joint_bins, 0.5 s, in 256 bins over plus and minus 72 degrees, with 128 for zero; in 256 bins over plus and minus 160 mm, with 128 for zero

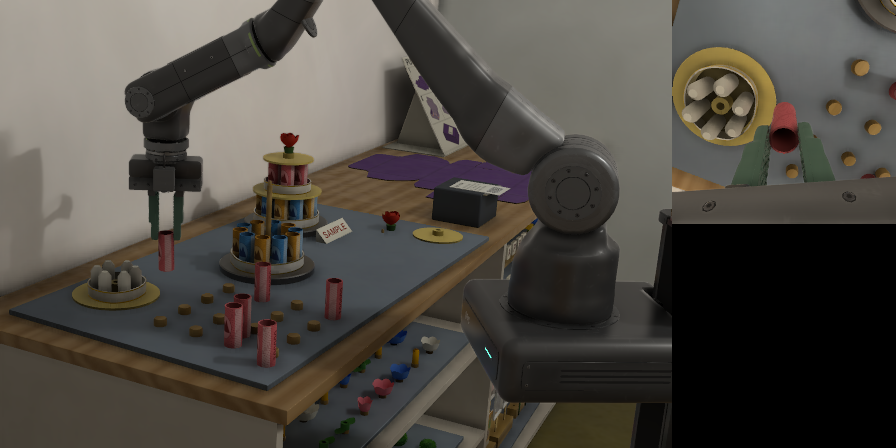R joints 19 56 63 0 61 72, 625 -269 122, 0 0 -100, -100 3 0, 24. Torso joints 474. Base. Camera 524 1281 595, -11 -95 -28, -99 9 5

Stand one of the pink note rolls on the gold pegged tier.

127 134 108 129 141 113 48 128 128 128 128
